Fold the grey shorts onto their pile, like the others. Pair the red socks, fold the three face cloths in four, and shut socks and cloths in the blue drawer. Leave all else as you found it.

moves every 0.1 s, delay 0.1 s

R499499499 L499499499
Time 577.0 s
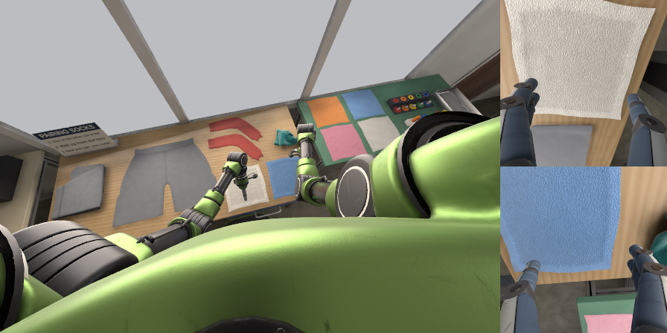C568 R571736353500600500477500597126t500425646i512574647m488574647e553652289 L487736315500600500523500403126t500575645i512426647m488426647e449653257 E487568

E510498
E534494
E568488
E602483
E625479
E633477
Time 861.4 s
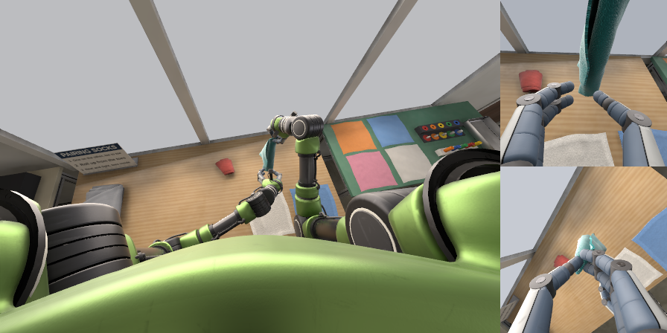C566 R526660359496597525579519441000t500491646i512503647m488505648e550656262 L520693330494560580600499508028t500523646i512478647m488478647e432656240 E495566

hold
hold
hold
hold
hold
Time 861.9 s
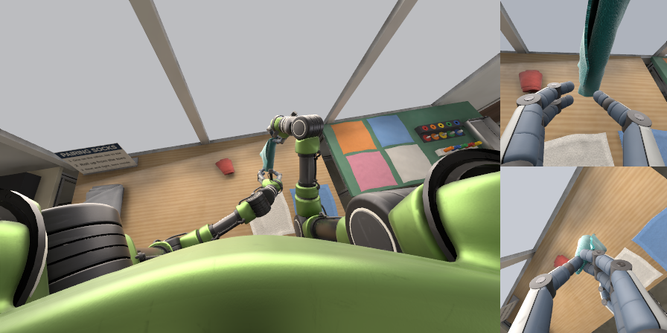C566 R526660359496597525579519441000t500491646i512503647m488505648e550656262 L520693330494560580600499508028t500523646i512478647m488478647e432656240 E495566

hold
hold
L499505506502500504500t500495500i500506500m500505500
L498511513503500507500t500494498i500505498m500505498
L498516519505500510500t500497500i500504500m500504500
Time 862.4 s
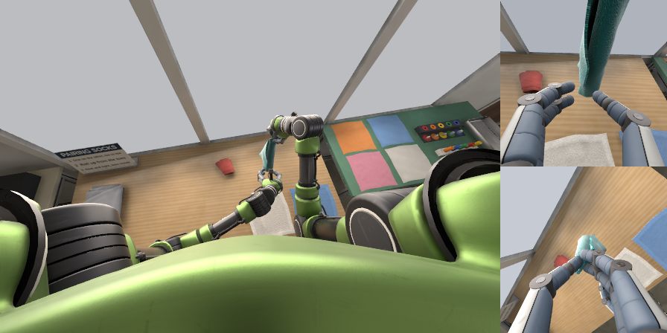C566 R526660359496597525579519441000t500491646i512503647m488505648e550656262 L520694331493559580600501508023t500521646i512480647m488480647e432656240 E495566

L498516521505500510500t500494498i500505498m500505498
L498515520504500508500t500487495i500510497m500510497
L497513520t500498500i500502500m500502500
L496512519t500495498i500505499m500505499
L496511517t500507503i500495502m500495502
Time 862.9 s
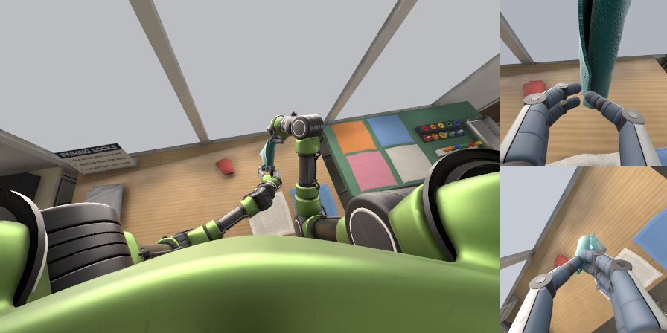C566 R526660359496597525579519441000t500491646i512503647m488505648e550656262 L518701341487554583599512508007t500512643i512488645m488488645e438656243 E495566

L497508512
hold
hold
hold
hold
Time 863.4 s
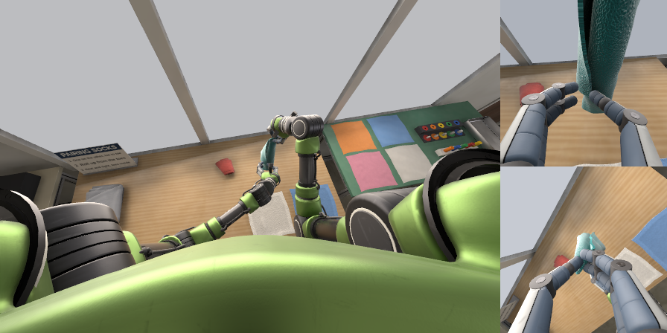C566 R526660359496597525579519441000t500491646i512503647m488505648e550656262 L518703344487554583599512508016t500517645i512484646m488484646e440656244 E495566

hold
hold
hold
hold
hold
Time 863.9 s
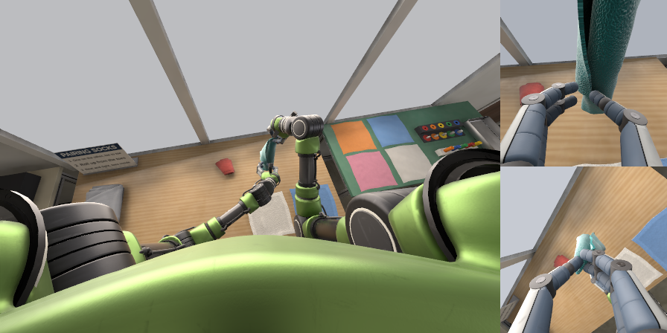C566 R526660359496597525579519441000t500491646i512503647m488505648e550656262 L518703344487554583599512508016t500517645i512484646m488484646e440656244 E495566

hold
hold
hold
hold
hold
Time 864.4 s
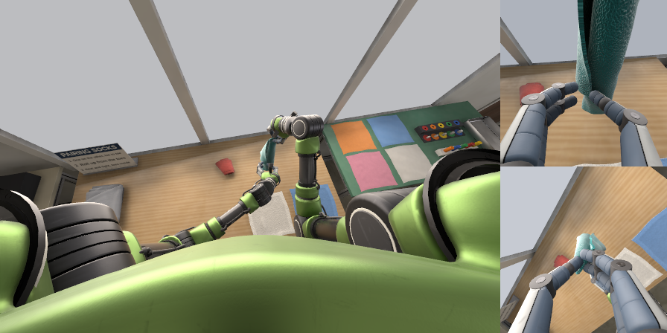C566 R526660359496597525579519441000t500491646i512503647m488505648e550656262 L518703344487554583599512508016t500517645i512484646m488484646e440656244 E495566

hold
hold
L501500493t500503500i500497500m500497500
L502500486
L503500481
L503500479500500499500
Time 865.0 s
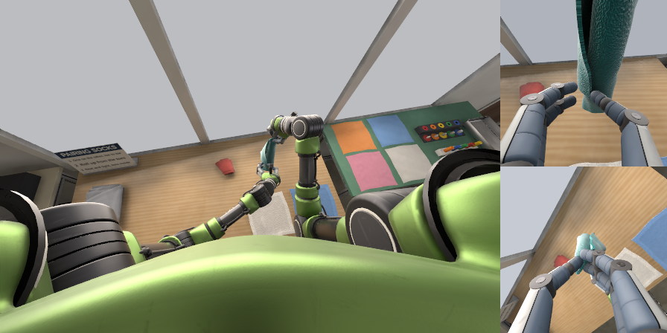C566 R526660359496597525579519441000t500491646i512503647m488505648e550656262 L518703343487553583599512508020t500519645i512482646m488482646e439656244 E495566

L503500479
L503500480
L502500486
hold
hold
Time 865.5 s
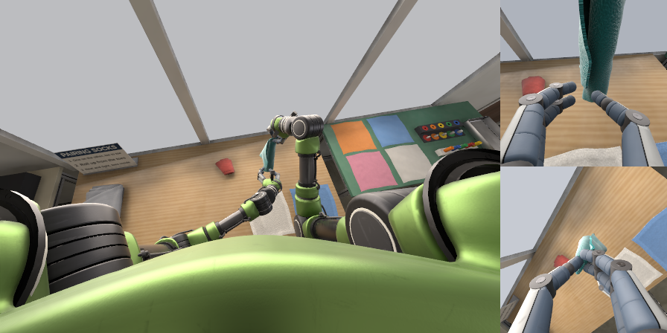C566 R526660359496597525579519441000t500491646i512503647m488505648e550656262 L519703335487554583599511508022t500520645i512481646m488481646e436656242 E495566

hold
hold
hold
hold
hold
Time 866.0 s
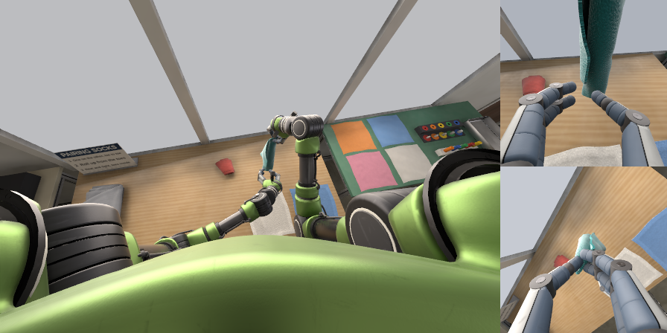C566 R526660359496597525579519441000t500491646i512503647m488505648e550656262 L519703334487554583599511508022t500520645i512481646m488481646e436656242 E495566

hold
hold
hold
hold
hold
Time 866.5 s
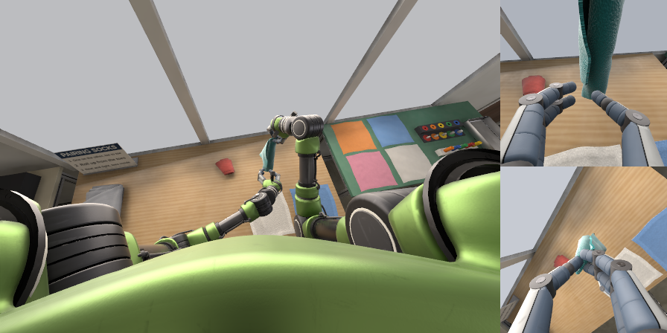C566 R526660359496597525579519441000t500491646i512503647m488505648e550656262 L519703335487554583599511508022t500520645i512481646m488481646e436656242 E495566

hold
hold
hold
hold
hold
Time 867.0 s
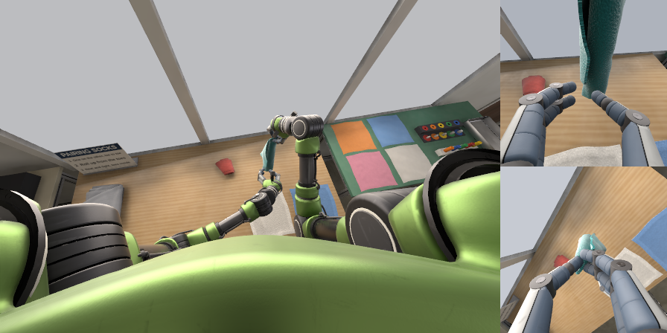C566 R526660359496597525579519441000t500491646i512503647m488505648e550656262 L519703335487554583599511508022t500520645i512481646m488481646e436656242 E495566

hold
hold
hold
hold
hold
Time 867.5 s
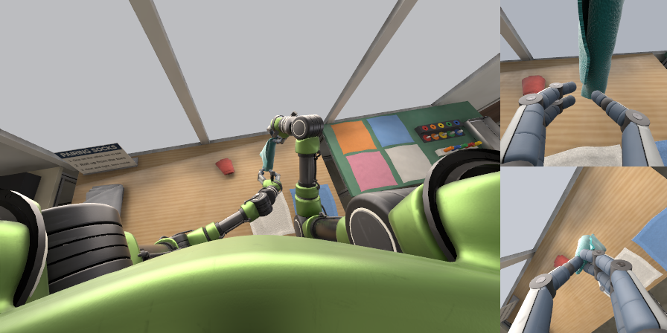C566 R526660359496597525579519441000t500491646i512503647m488505648e550656262 L519703335487554583599511508022t500520645i512481646m488481646e436656242 E495566

hold
hold
hold
hold
hold
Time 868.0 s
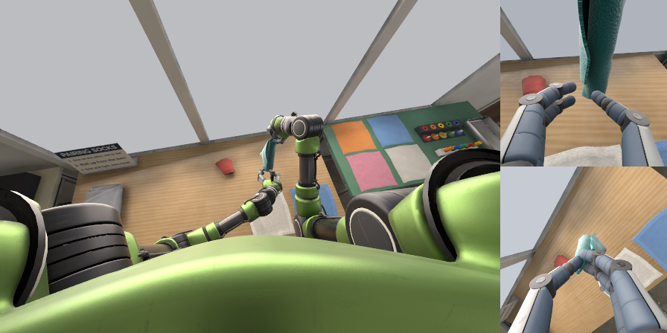C566 R526660359496597525579519441000t500491646i512503647m488505648e550656262 L519703335487554583599511508022t500520645i512481646m488481646e436656242 E495566

hold
hold
hold
L499500505
L498500511
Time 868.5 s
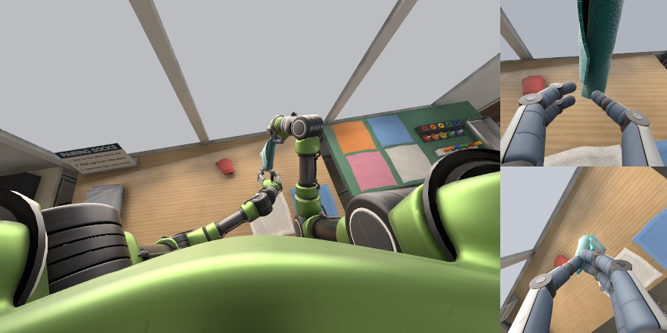C566 R526660359496597525579519441000t500491646i512503647m488505648e550656262 L519703335487554583599511508022t500520645i512481646m488481646e436656242 E495566

L497500516501500500500
L497500517
L497499515
L498498512
L498498509
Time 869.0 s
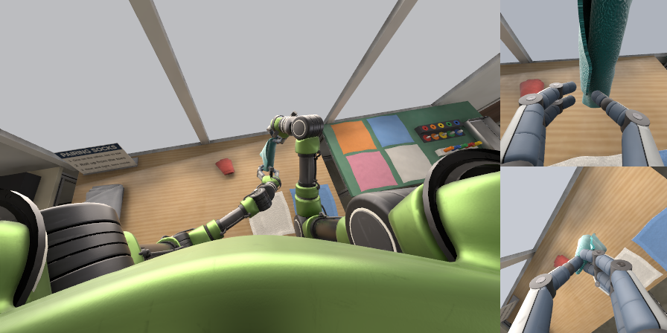C566 R526660359496597525579519441000t500491646i512503647m488505648e550656262 L519703340487553584599511508022t500520645i512481646m488481646e439656243 E495566

L498499507
L498499504
hold
L499499500
hold
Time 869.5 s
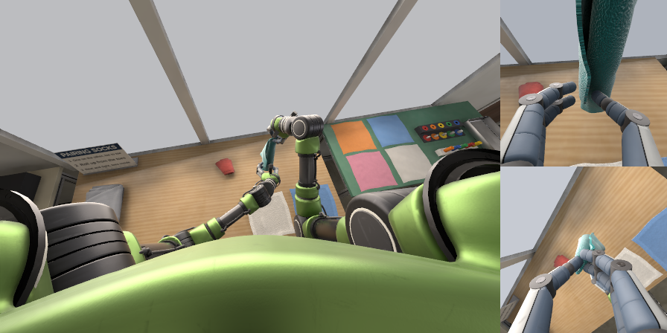C566 R526660359496597525579519441000t500491646i512503647m488505648e550656262 L518703343487553584599511508022t500520645i512481646m488481646e440656244 E495566

hold
hold
hold
hold
hold
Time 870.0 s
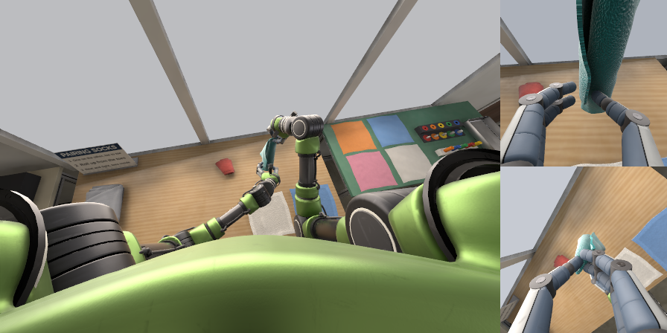C566 R526660359496597525579519441000t500491646i512503647m488505648e550656262 L518703343487553584599511508022t500520645i512481646m488481646e440656244 E495566

hold
hold
hold
hold
L500499500t500496500i500504500m500504500
L499499502i500505500
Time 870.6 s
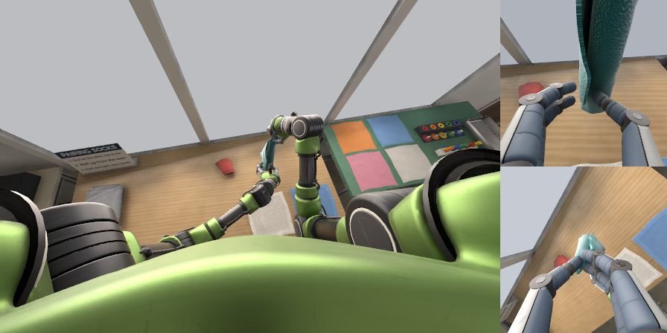C566 R526660359496597525579519441000t500491646i512503647m488505648e550656262 L518703343487553584599511508022t500520645i512481646m488481646e440656244 E495566

L499499503500500501500t500496500m500505500
L499499503t500496500i500505500m500505500
Lt500496500i500505500m500505500
L500499501t500496500i500505500m500505500
Lt500496500i500505500m500505500
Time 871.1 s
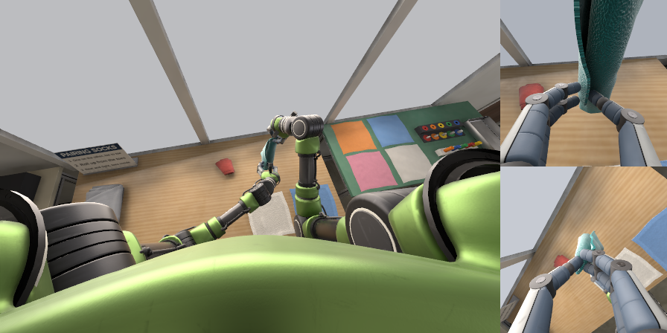C566 R526660359496597525579519441000t500491646i512503647m488505648e550656262 L518703345487553584599512508008t500514645i512488647m488488647e440656244 E495566

Lt500496500i500505500m500505500
Lt500496500i500505500m500505500
Lt500495500i500505500m500505500
Lt500495500i500505500m500505500
Lt500494500i500506500m500506500
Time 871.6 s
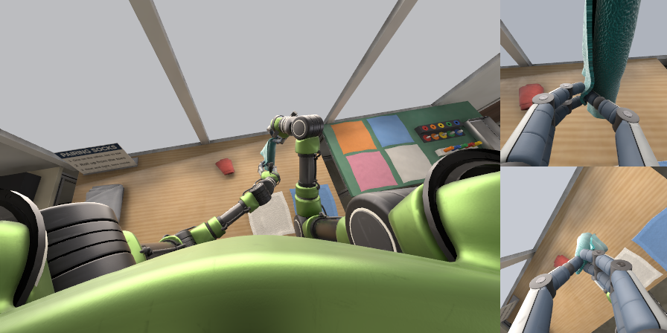C566 R526660359496597525579519441000t500491646i512503647m488505648e550656262 L518703345487553584599512508000t500509646i512493647m488494647e440656245 E495566

Lt500495498i500505498m500505498
Lt500487494i500511495m500510495
Lt500481490i500516492m500515492
Lt500480490i500517492m500516493
Lm500515493
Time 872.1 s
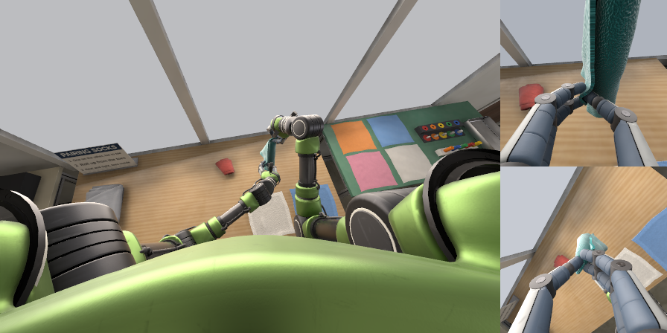C566 R526660359496597525579519441000t500491646i512503647m488505648e550656262 L518703345487553584599512508000t500507646i512495648m488496647e440656245 E495566

hold
hold
hold
hold
hold
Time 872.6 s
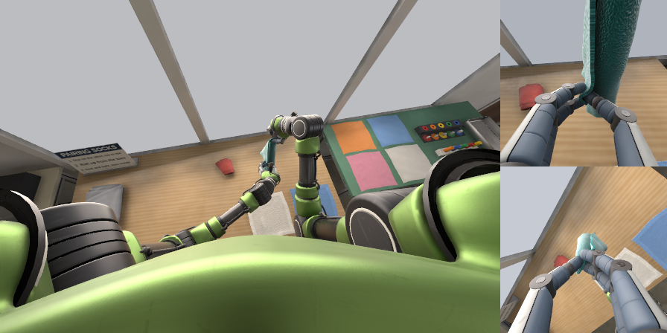C566 R526660359496597525579519441000t500491646i512503647m488505648e550656262 L518703345487553584599512508000t500507646i512495648m488497647e440656245 E495566

hold
hold
hold
hold
hold
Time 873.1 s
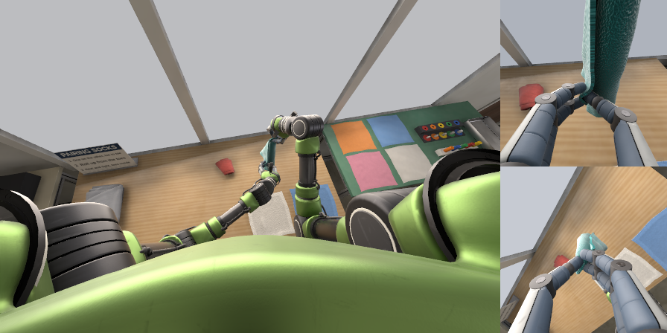C566 R526660359496597525579519441000t500491646i512503647m488505648e550656262 L518703345487553584599512508000t500507646i512495648m488497647e440656245 E495566

hold
hold
hold
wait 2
R504502497500502501500 L496497498498504504500
R509504496500504502500 L493495497496507507500
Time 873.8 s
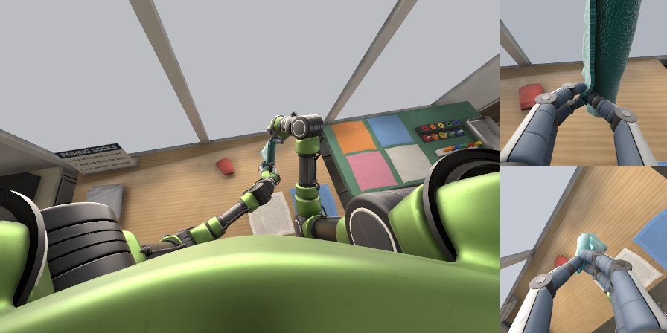C566 R526660359496597525579519441000t500491646i512503647m488505648e550656262 L518703345487553584599512508000t500507646i512495648m488497647e440656245 E495566

R512506495500506502500 L490493496494510511500
R514506494500507502500 L490491495494511512500
R514507494500507501500 L490491495494511512500
R514506494500507501500 L490491495494511512500
R514507494500507501500 L490491496494511512500
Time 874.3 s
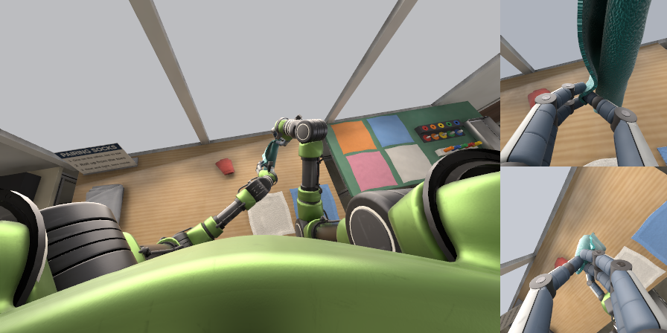C566 R530662357495597525574521435000t500491646i512503647m488505648e551656258 L515700344489557581597525495000t500507646i512495648m488497647e438656243 E495566

R514507494500507502500 L490491496494511512500
R513507495500507502500 L490491496494511512500
R513507494500507502500 L490492496494511512500
R513507494500507502500 L490492496494511512500
R513508494500506501500 L491491496494511512500
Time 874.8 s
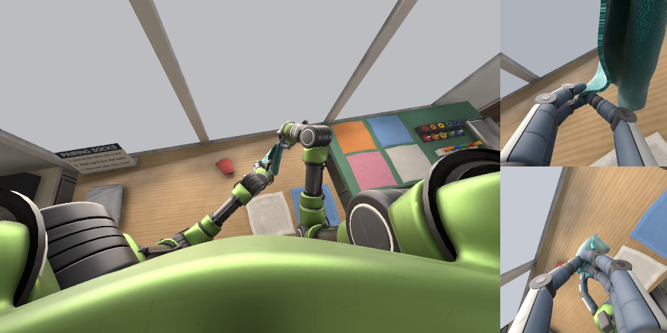C566 R536665356495597526566522429000t500491646i512503647m488505648e551656253 L511697342492562578589539478000t500507646i512495648m488497647e438656242 E495566

R513509493500506501500 L492490496494511512500
R513509493500506501500 L493489496494511512500
R513510493500506502500 L495488496494511512500
R513511493500506502500 L497487496494511512500
R512511493500506502500 L498487496494511513500
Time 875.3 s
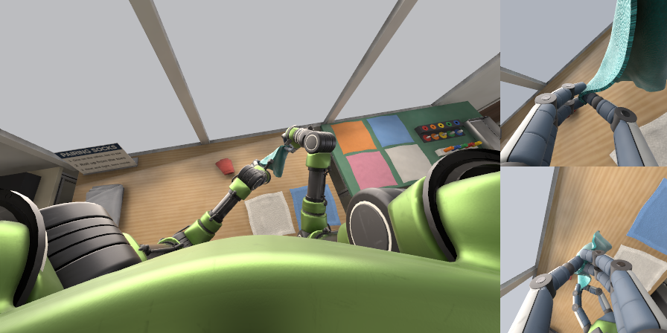C566 R542669353495596526559524423000t500491646i512503647m488505648e551656246 L507693341493568573575552459000t500507646i512496648m488497647e440656244 E495566

R512511492500506501500 L499486497494510513500
R511511492500506501500 L499486497494510513500
R511511492500506501500 L499486496494510512500
R512512492500506501500 L499486496494511512500
R512512492500506502500 L499486496494511512500
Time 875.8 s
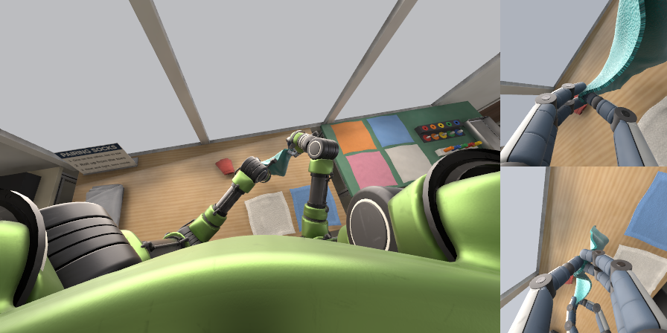C566 R546674351495596526552524418000t500491646i512503647m488505648e550655242 L507688340492572569560559446000t500507646i512496648m488497647e444656249 E495566

R512512492500506502500 L499486497495511512500
R511512492500506502500 L499486497494511512500
R511511493500506501500 L499486496494511512500
R511511493500506501500 L499486496494510512500
L499490497496507509500
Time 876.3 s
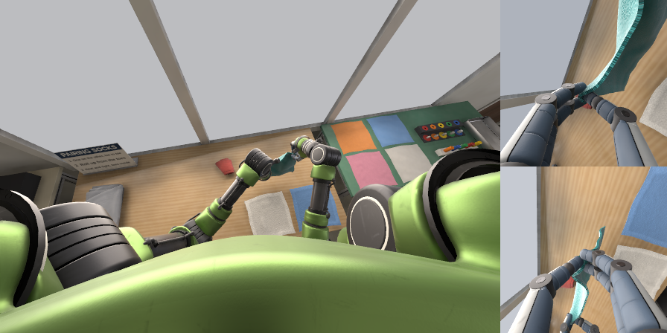C566 R551679348495596526545526414000t500491646i512503647m488505648e548655237 L507683339490576565540563433000t500507646i512496648m488497647e449656254 E495566

R504504496 L499494498498504505500
hold
hold
R499499499
hold
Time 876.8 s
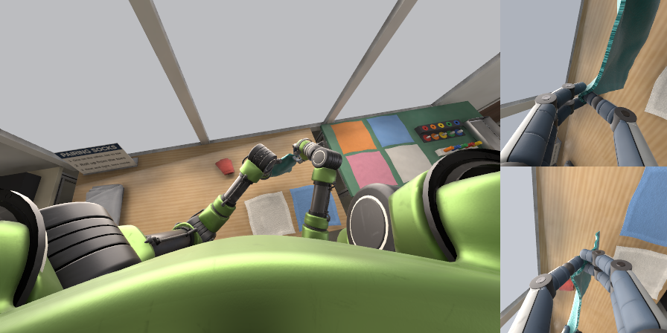C566 R553681347495596526542526413000t500491646i512503647m488505648e547654235 L507681338488577563530563428000t500507646i512496648m488497647e452655257 E495566

hold
hold
R499499499
hold
hold
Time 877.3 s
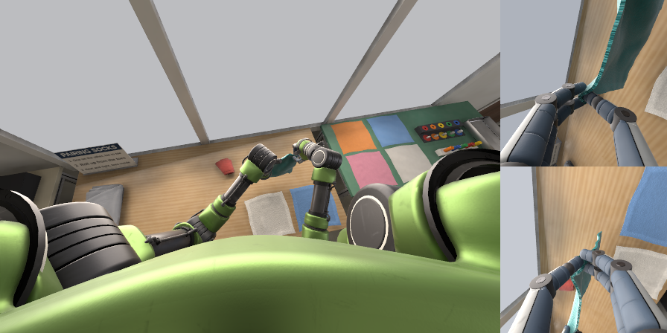C566 R553681347496596526542526413000t500491646i512503647m488505648e547654235 L507681338488577563530563428000t500507646i512496648m488497647e452655257 E495566

hold
hold
hold
hold
hold
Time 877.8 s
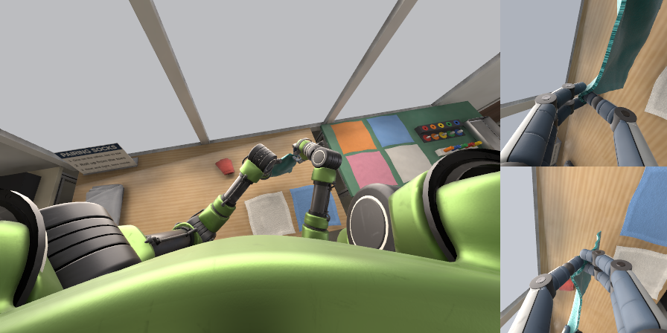C566 R553681347496596526542526413000t500491646i512503647m488505648e547654235 L507681338488577563530563428000t500507646i512496648m488497647e452655257 E495566

hold
hold
hold
hold
hold
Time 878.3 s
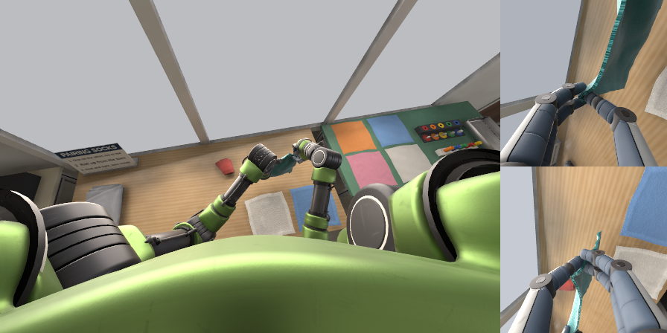C566 R553681347496596526542526413000t500491646i512503647m488505648e547654235 L507681338488577563530563428000t500507646i512496648m488497647e452655257 E495566

hold
hold
R500505495 L500505495
R502510491499500500500 L500511490
R503516487 L500516486
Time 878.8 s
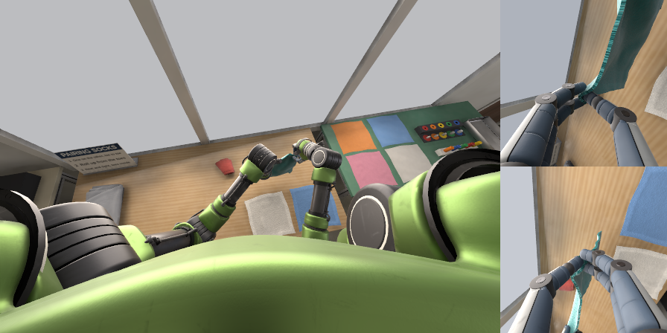C566 R553681347496596526542526413000t500491646i512503647m488505648e547654235 L507681338488577563531563429000t500507646i512496648m488497647e452655256 E495566

R504517486 L499517485
R504517486 L499518485
R504517486 L499518485
R505517486 L499518485
R504518487 L499518486501500500500
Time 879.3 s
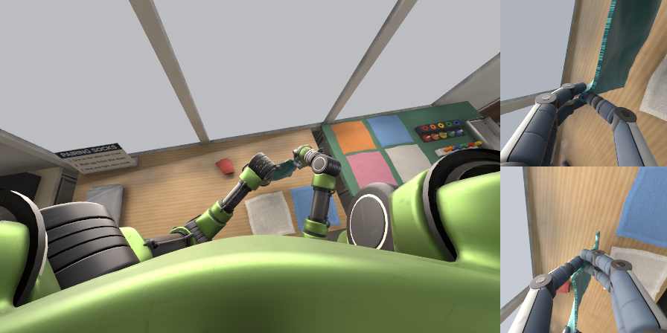C566 R555688342495597525542525413000t500491646i512503647m488505648e545653230 L507688333488577563530563429000t500507646i512496648m488497647e448656252 E495566

R504521490501500500500 L499521490
R501523495 L499523495
R499523504503500500500 L498523504500501499500
R497521512503500501500 L497521512499501499500
R497519518503500501500 L496519518
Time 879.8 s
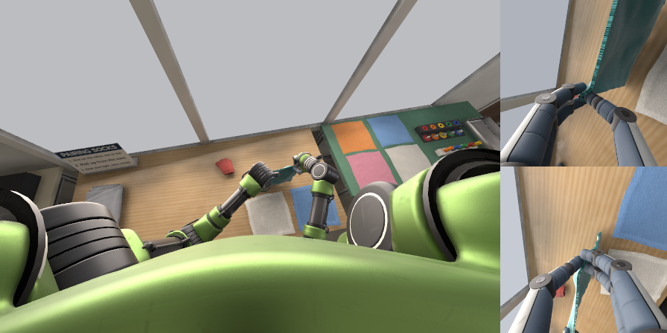C566 R556697340495596527542526413000t500491646i512503647m488505648e543652227 L506698331489577563530563429000t500507646i512496648m488497647e445656250 E495566

R496518521503500501500 L496518521498500500500
R496520523504500500500 L495520523
R495522524504500500500 L495522525498500500500
R495524524504500501500 L494524526
R494525525504500501500 L494525526499500499500
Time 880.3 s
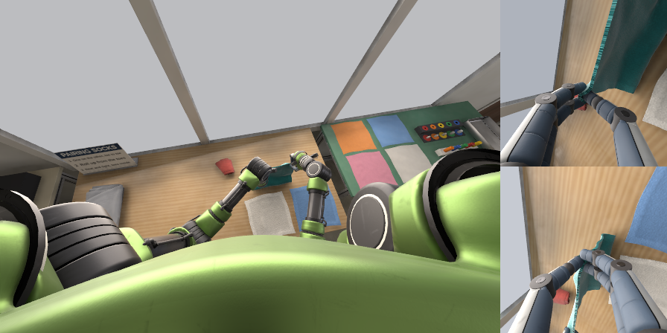C566 R555705348494595531542530414000t500491646i512503647m488505648e545653231 L505705339489578562530562427000t500507646i512496648m488497647e448656253 E495566

R495525525505500501500 L494524526499500499500
R494525526505500501500 L494525526
R495525526505500501500 L495524526499500499500
R495525526504500501500 L495525525498500500500
R495525526504500500500 L494525526
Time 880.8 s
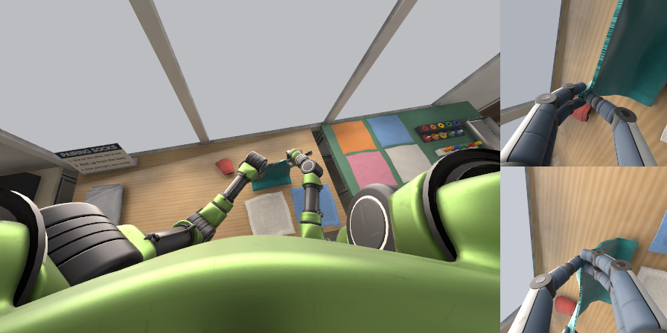C566 R553715359493593536541536416000t500491646i512503647m488505648e548655240 L503716350489579560531560426000t500507646i512496648m488497647e452655260 E495566

R494525525504500500500 L494525526498500500500
R494525525505500501500 L494525526
R495523524 L495523524
R497516517503501501500 L496516517
hold
